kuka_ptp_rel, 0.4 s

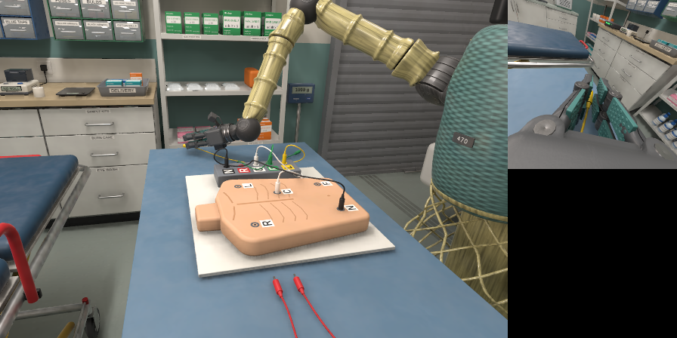R joints 127 40 10 108 19 66 144, 840 -546 47, 76 -58 -30, -61 -79 -1, 11. Torso joints 565. Base. Camera 1009 590 435, -32 -86 -40, -94 33 3

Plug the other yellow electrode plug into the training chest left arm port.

PTP_REL {A1 11.53, A2 -2.12, A3 -0.32, A4 5.85, A5 19.29, A6 -3.46, A7 -9.20}
GRIP(0.0)
